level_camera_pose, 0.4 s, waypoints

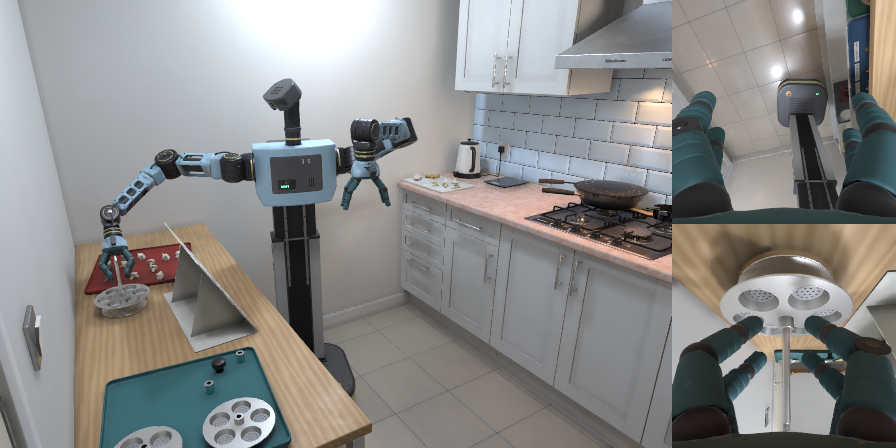R -763 657 1419, 28 74 -61, 91 1 42, 35, tips 19 -25 131, 19 25 131, -19 25 131, -19 -25 131. L 81 403 1350, 0 100 0, -98 0 -20, 112, tips 19 66 131, 19 -66 131, -19 -66 131, -19 66 131. Base. Camera 760, -1 33 94, 100 3 0
R309664605528574439591501542035t500500500i500500500m500500500r500500500 L520601587500600500402500480112t500500500i500500500m500500500r500500500 B500500500

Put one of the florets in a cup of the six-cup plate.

R288669632512599489567500574034t500499500
